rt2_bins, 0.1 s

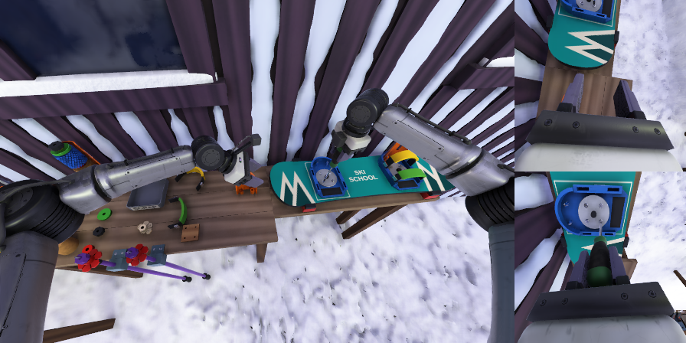R 579 -321 226, 0 0 -100, -98 -20 0, 29. L 536 -35 207, 0 -71 -71, -100 0 0, 50. Base. Head -6 55. Camera 232 -8 662, 57 -6 -82, -11 -99 0

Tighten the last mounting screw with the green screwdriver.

0 128 128 128 128 128 172 254 128 128 128 128 128 128 119 128 128 128 128 128
